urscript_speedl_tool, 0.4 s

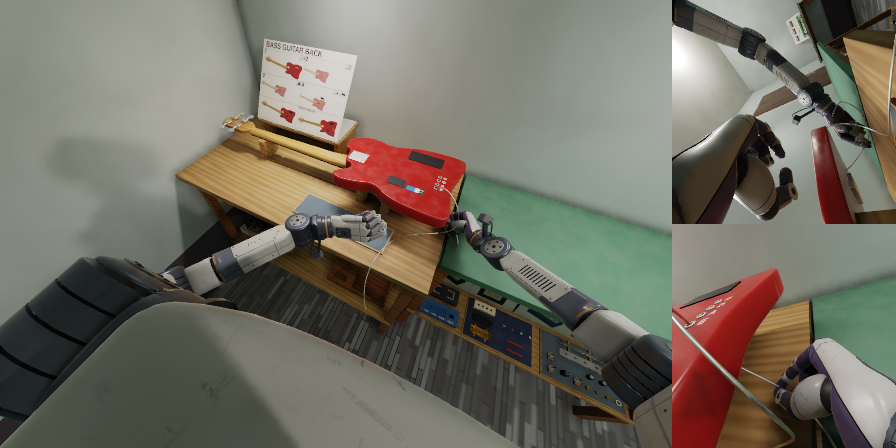R 366 616 482, -65 56 52, 63 0 78, 0, tips 16 43 122, 17 53 124, 6 45 63, -10 41 57, -22 42 51. L 122 491 391, 77 8 64, -63 26 73, 5, tips 17 -32 106, 18 -61 108, 7 -44 74, -10 -40 66, -22 -39 59. Base. Head 26 53. Camera 1441, 0 80 60, 100 0 0

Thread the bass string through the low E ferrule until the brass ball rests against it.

speedl(in_tool([-0.057, 0.000, -0.077, 0.00, -0.12, -0.01]), a=5) # right
rq_move(255) # right
set_thumb([-0.001, -0.012, 0.006]) # right
set_index([0.000, 0.009, 0.008]) # right
set_middle([0.000, 0.001, 0.005]) # right
set_ring([0.000, -0.001, 0.005]) # right
set_little([-0.001, -0.002, 0.003]) # right
speedl(in_tool([0.000, 0.000, 0.000, 0.00, 0.00, 0.00]), a=5) # left
rq_move(240) # left
set_thumb([0.000, 0.000, 0.000]) # left
set_index([0.000, 0.000, 0.000]) # left
set_middle([0.000, 0.000, 0.000]) # left
set_ring([0.000, 0.000, 0.000]) # left
set_little([0.000, 0.000, 0.000]) # left
set_base([0.000, 0.000, 0.000])
set_head([0.00, 0.00])
